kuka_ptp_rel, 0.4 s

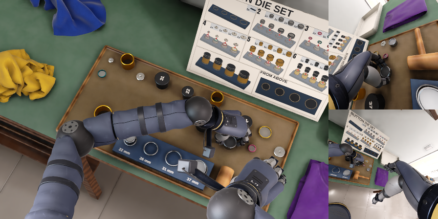R joints 128 19 -80 103 -87 100 -96, 433 5 396, 0 0 -100, 100 0 0, 96, tips 15 -12 123, 21 106 124, 4 106 125, -13 107 122, -28 104 102. L joints 62 36 -63 83 70 -59 -5, 629 135 27, 0 0 -100, -71 71 0, 34, tips 15 -20 124, 24 -70 125, 6 -70 125, -10 -40 66, -21 -39 59. Torso joints 620. Camera 147 -38 1321, 31 27 -91, 65 -76 0

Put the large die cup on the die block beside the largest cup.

R: PTP_REL {A1 0.08, A2 -0.12, A3 0.03, A4 0.01, A5 0.05, A6 0.06, A7 0.11}
L: PTP_REL {A1 -0.23, A2 5.16, A3 1.46, A4 7.51, A5 1.46, A6 -2.34, A7 1.67}
L: GRIP(17.0)
L: SET_thumb({thumb_x 1.1, thumb_y -15.4, thumb_z -4.3})
L: SET_index({index_x -1.0, index_y 8.9, index_z -1.9})
L: SET_middle({middle_x -1.0, middle_y 7.5, middle_z -2.1})
L: SET_ring({ring_x 0.1, ring_y 0.1, ring_z -4.6})
L: SET_little({little_x 0.6, little_y 0.0, little_z -4.0})
